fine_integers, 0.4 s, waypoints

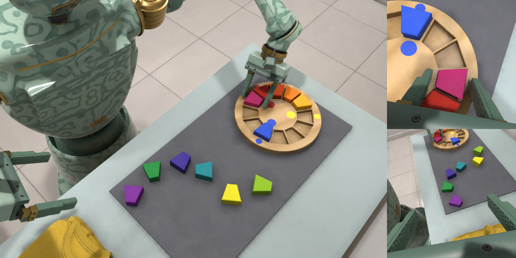R 444 -187 1012, 8 77 -63, 100 -6 5, 110. L 447 378 810, 13 -47 -88, -96 -27 0, 60. Base. Camera 825 -171 1600, -43 36 -83, 64 77 0
44418,-18711,101203,-17451,-16832,-8792,11000,44687,37803,80988,22199,-16763,5739,5976,0,0,0

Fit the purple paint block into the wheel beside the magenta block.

44432,-18739,101189,-17450,-16834,-8798,11000,44774,37096,84396,21438,-17631,5541,5976,19,16,-6
